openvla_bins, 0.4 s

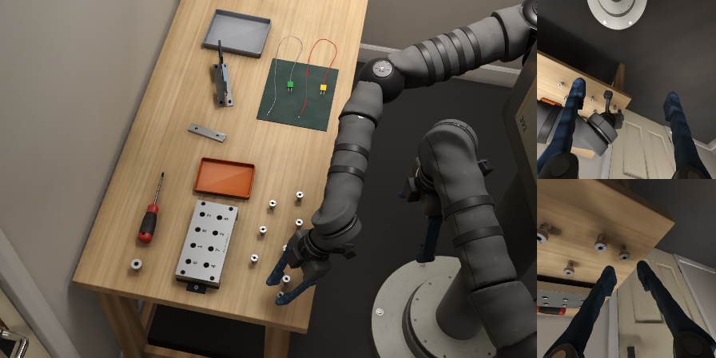R 24 243 1542, -44 63 64, 40 78 -48, 34. L 280 85 1326, -2 53 84, 14 84 -53, 124. Camera 2292, 2 -54 -84

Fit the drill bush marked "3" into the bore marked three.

128 135 139 128 128 128 70 128 128 128 128 128 128 255
